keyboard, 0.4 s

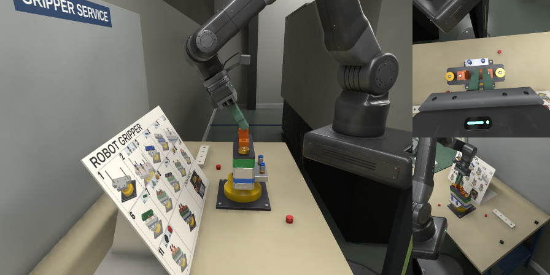R 94 190 668, 50 86 -6, -11 0 -99, 7. Base. Camera 1201, -1 32 95, 100 3 0

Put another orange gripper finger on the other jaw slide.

> d1 f10 s1 x7
